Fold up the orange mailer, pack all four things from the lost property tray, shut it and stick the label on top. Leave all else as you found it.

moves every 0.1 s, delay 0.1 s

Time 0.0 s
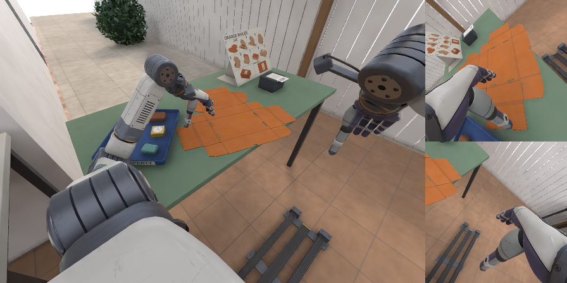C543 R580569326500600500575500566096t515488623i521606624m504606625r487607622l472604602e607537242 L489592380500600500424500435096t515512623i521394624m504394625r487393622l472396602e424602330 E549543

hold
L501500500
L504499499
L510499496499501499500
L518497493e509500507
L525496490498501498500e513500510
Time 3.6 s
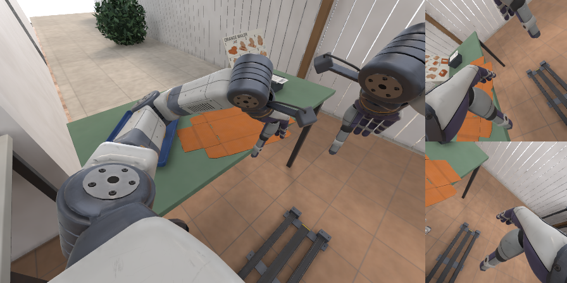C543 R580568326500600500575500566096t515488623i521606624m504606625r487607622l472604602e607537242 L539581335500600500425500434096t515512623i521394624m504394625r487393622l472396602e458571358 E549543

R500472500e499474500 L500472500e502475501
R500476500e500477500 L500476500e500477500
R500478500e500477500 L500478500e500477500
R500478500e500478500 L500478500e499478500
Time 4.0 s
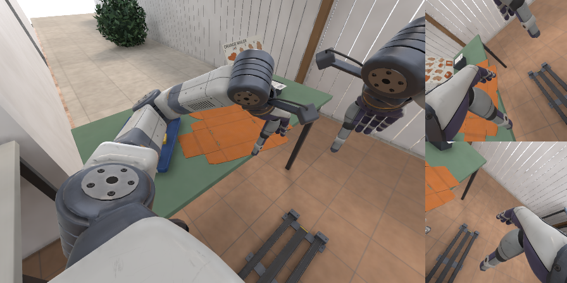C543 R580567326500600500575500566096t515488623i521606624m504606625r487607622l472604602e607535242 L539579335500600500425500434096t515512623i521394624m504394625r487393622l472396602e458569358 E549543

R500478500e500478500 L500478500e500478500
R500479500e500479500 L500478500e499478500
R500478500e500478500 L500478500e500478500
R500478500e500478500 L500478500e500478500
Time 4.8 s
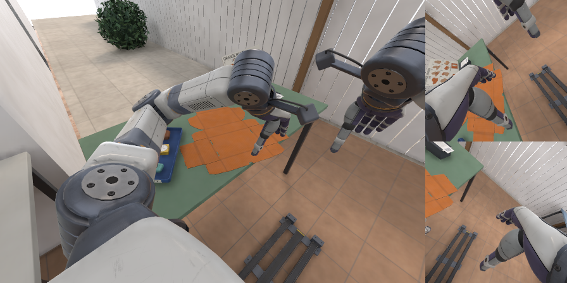C543 R580567326500600500575500566096t515488623i521606624m504606625r487607622l472604602e607536243 L539579335500600500425500434096t515512623i521394624m504394625r487393622l472396602e458569358 E549543

R500495500
hold
hold
R500499500
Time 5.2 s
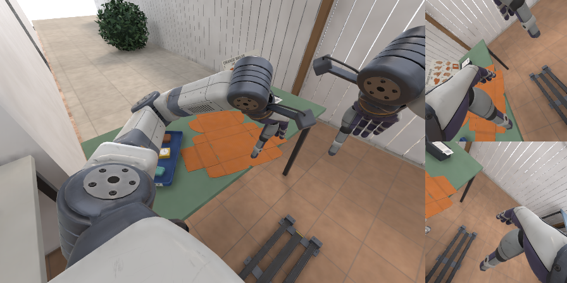C543 R580569326500600500575500566096t515488623i521606624m504606625r487607622l472604602e607538242 L539582335500600500425500434096t515512623i521394624m504394625r487393622l472396602e457571358 E549543

hold
hold
B501500503
B505500508
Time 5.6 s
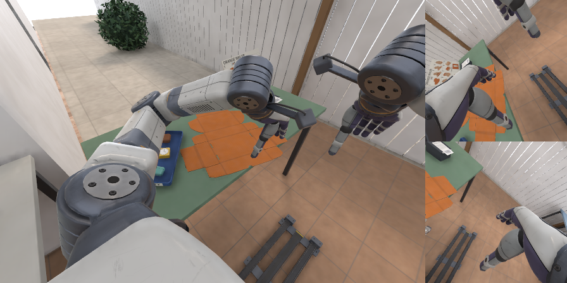C543 R579569326500600500575500566096t515488623i521606624m504606625r487607622l472604602e607538243 L539581335500600500425500434096t515512623i521394624m504394625r487393622l472396602e457571358 E549543

B509500516
B514500523
B518499530
B522498536
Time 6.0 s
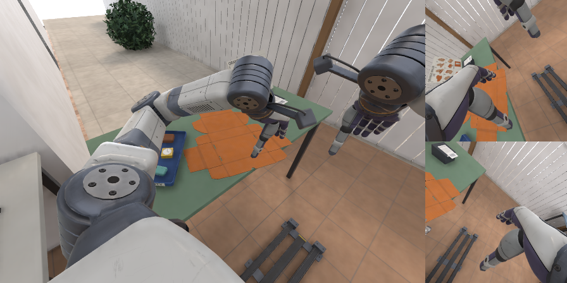C543 R580569326500600500575500566096t515488623i521606624m504606625r487607622l472604602e608538245 L539581335500600500425500434096t515512623i521394624m504394625r487393622l472396602e457571358 E549543

B527498544
B532497550
B536495556
B540493561
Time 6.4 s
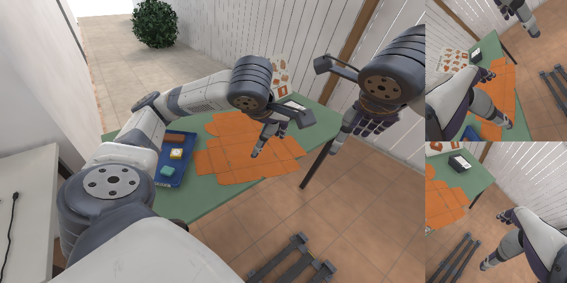C543 R580569326500600500575500566096t515488623i521606624m504606625r487607622l472604602e609538246 L539581335500600500425500434096t515512623i521394624m504394625r487393622l472396602e457571358 E549543

B544490566
B548486570
B551483574
B554480578
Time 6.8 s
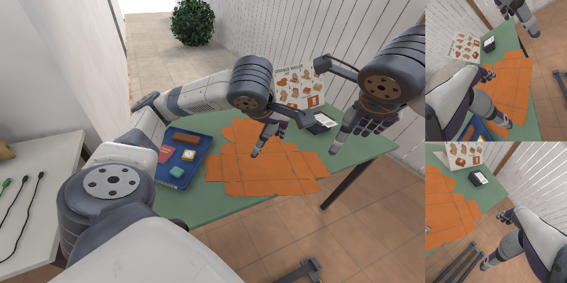C543 R580569326500600500575500566096t515488623i521606624m504606625r487607622l472604602e608538243 L539581335500600500425500434096t515512623i521394624m504394625r487393622l472396602e458571358 E549543

B556475581
B557470585
B556466585
B554462585
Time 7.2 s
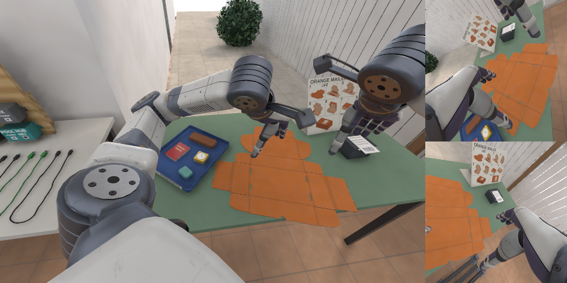C543 R579569326500600500575500566096t515488623i521606624m504606625r487607622l472604602e610537246 L539581335500600500425500434096t515512623i521394624m504394625r487393622l472396602e456571357 E549543

B553457587
B550455586
B548452587
B542451584
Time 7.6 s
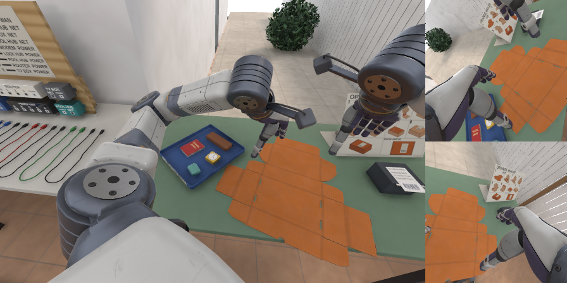C543 R579569326500600500575500566096t515488623i521606624m504606625r487607622l472604602e610538246 L539581335500600500425500434096t515512623i521394624m504394625r487393622l472396602e456571356 E549543

B538449584
B533449580
B528451576
B524452573
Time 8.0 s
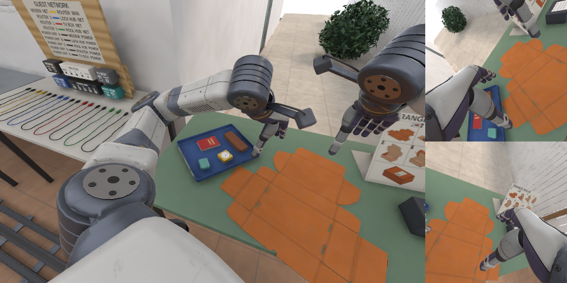C543 R579569326500600500575500566096t515488623i521606624m504606625r487607622l472604602e609538245 L539581335500600500425500434096t515512623i521394624m504394625r487393622l472396602e456571356 E549543

B519455569
B516458565
B512462560
B508466554
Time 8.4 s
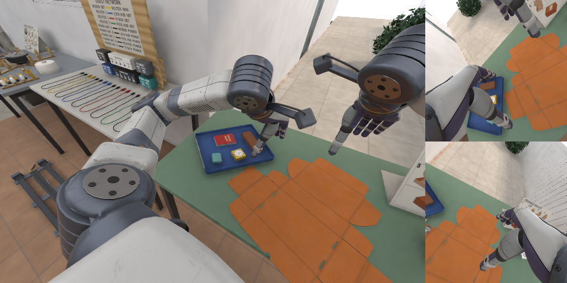C543 R579569326500600500575500566096t515488623i521606624m504606625r487607622l472604602e608538244 L539581335500600500425500434096t515512623i521394624m504394625r487393622l472396602e456571356 E549543

B506470548
B505475541
B503479535
B502484528
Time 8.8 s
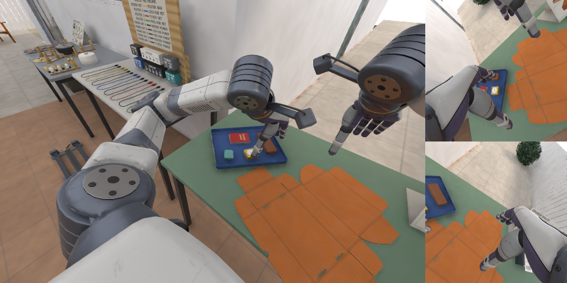C543 R579569326500600500575500566096t515488623i521606624m504606625r487607622l472604602e608538243 L539581335500600500425500434096t515512623i521394624m504394625r487393622l472396602e456571357 E549543

B501488521
B500492515
B500496507
hold
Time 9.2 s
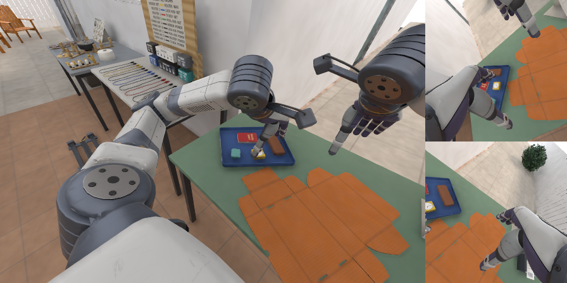C543 R580569326500600500575500566096t515488623i521606624m504606625r487607622l472604602e607538243 L539581335500600500425500434096t515512623i521394624m504394625r487393622l472396602e457571358 E549543

hold
hold
hold
hold
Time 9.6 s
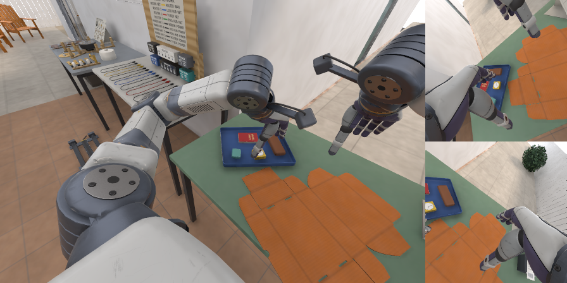C543 R579569326500600500575500566096t515488623i521606624m504606625r487607622l472604602e607538242 L539581335500600500425500434096t515512623i521394624m504394625r487393622l472396602e457571358 E549543

E489503
E463509
E429517
E396524
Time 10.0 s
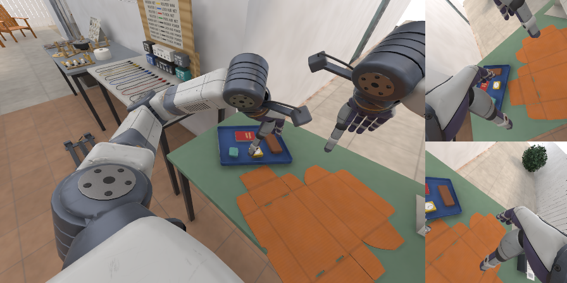C544 R572568332500600500570500571096t515488623i521606624m504606625r487607622l472604602e606537251 L531581338500600500430500429096t515512623i521394624m504394625r487393622l472396602e448571354 E545544

E375529
E368530
E379528
E404522
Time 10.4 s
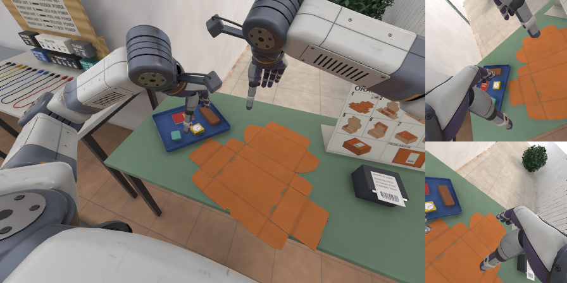C551 R513566355500600500526500596096t515488623i521606624m504606625r487607622l472604602e582535301 L474579340500600500474500404096t515512623i521394624m504394625r487393622l472396602e394568314 E516551

E441514
hold
hold
hold
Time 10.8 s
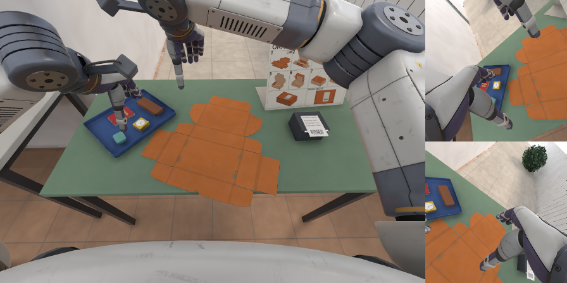C554 R480565355500600500500500600096t515488623i521606624m504606625r487607622l472604602e561534320 L447577330500600500500500400096t515512623i521394624m504394625r487393622l472396602e376567283 E501555

hold
hold
hold
R513515493501499500500 L507519497497503500500
R525530485502497500500 L514538495495506500500
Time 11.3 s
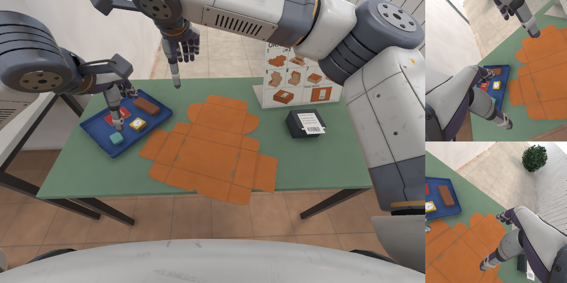C554 R480566354500600501499499600096t515488623i521606624m504606625r487607622l472604602e563535321 L447579329500600499499499400096t515512623i521394624m504394625r487393622l472396602e376568283 E500555

R535541481502496500500 L519550493493508499500
R536541481502496501500 L520550493494508499500
R535542480502497500500e542522493 L519551492495508499500
R534541479502497500500 L519551492496508499500
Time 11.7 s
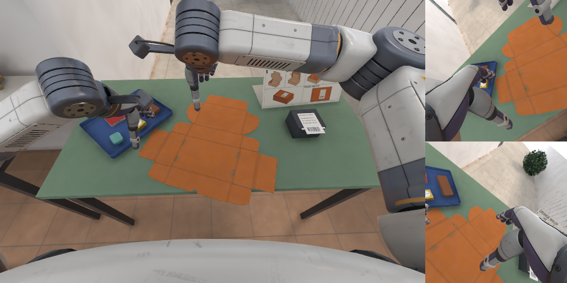C554 R492580347499600503495497600096t515488623i521606624m504606625r487607622l472604602e574542320 L453596327500600492490492401096t515512623i521394624m504394625r487393622l472396602e376574281 E500555

R533541479502497500500 L518551492499508499500
R534541480501497500500 L518550492501508498500
R534542481501496500500 L519550491504508498500e501520483
R535541481502496500500 L518548491507507498500e501520482
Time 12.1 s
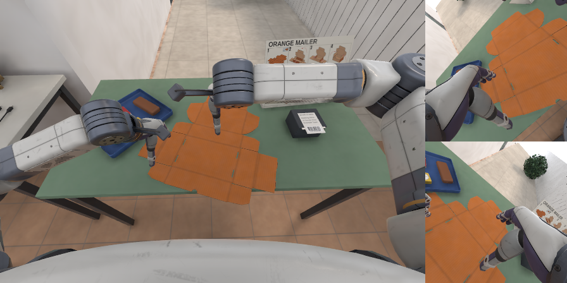C554 R507597339499600506490494599096t515488623i521606624m504606625r487607622l472604602e593553314 L461618323501600491478491403096t515512623i521394624m504394625r487393622l472396602e378586276 E500555

R534541480502496500500 L515541492510505498500
R534541479502497500500 L512533492512502498500
R534540480502497500500e536520472 L510526493514501498500
R535541480502497500500e535517469 L509524493514501499500
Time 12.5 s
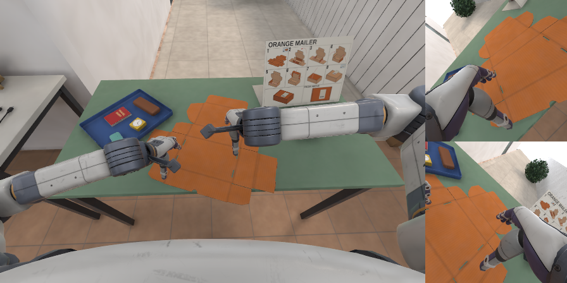C554 R520613332498600509486490598096t515488623i521606624m504606625r487607622l472604602e608562305 L466632321503600505473506404096t515512623i521394624m504394625r487393622l472396602e379593269 E500555

R535541481499496500500 L506516496
R534541481497496499500 L502507498504500500500
R534541481500496500500 L500501501
R533539481505497501500
